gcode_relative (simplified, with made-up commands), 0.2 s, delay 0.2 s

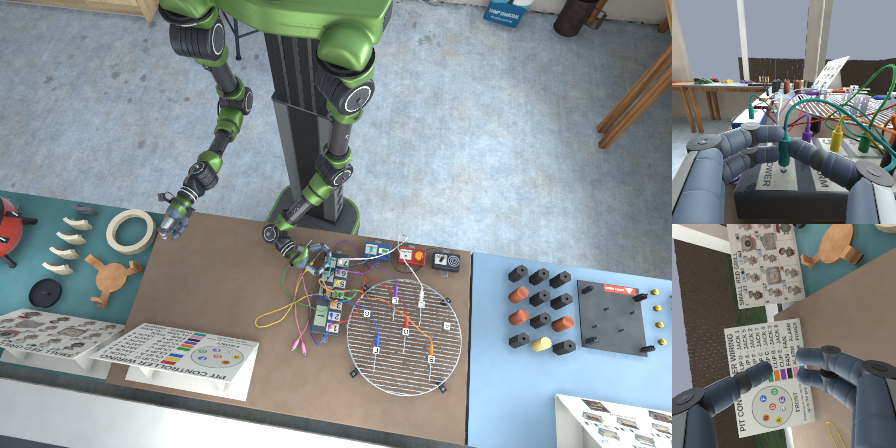R 551 -199 1112, 81 -15 -57, -58 -7 -81, 22, tips 0 -20 129, 12 20 131, -12 19 131. L 351 291 921, -25 97 -1, 97 25 -7, 4, tips 0 11 126, 12 -9 129, -12 -10 130. Base. Camera 814 513 2389, -38 -16 -91, -39 92 0

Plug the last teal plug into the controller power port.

T1 G91 G1 X0.0 Y0.0 Z0.0 A0.0 B0.0 C0.0 S22.1
T2 G91 G1 X-0.4 Y-0.3 Z-1.7 A0.0 B0.0 C0.0 S0.0
